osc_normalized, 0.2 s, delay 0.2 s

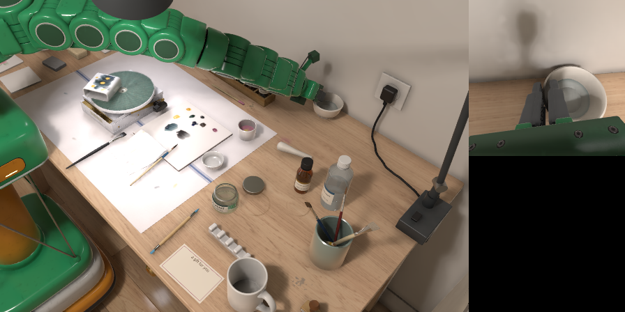R 532 867 802, 12 76 -64, 98 1 20, 12. Camera 1038 -17 1600, -47 49 -74, 71 71 2

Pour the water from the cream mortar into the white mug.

[-0.001, -0.055, 0.136, 0.000, 0.000, 0.000, 0.99]
